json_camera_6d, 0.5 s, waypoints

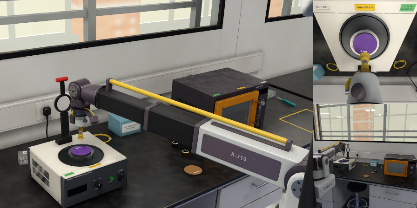R -279 126 1673, -5 93 37, -59 27 -76, 40. Camera 954, 6 -93 -37
{"arm": {"position": [-0.279, 0.126, 1.673], "rotation": [0.805, 0.260, -0.533, -0.591, 0.269, -0.761], "gripper": 0.040}}

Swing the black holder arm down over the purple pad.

{"arm": {"position": [-0.306, -0.060, 1.658], "rotation": [0.805, 0.258, -0.534, -0.591, 0.269, -0.761], "gripper": 0.040}}
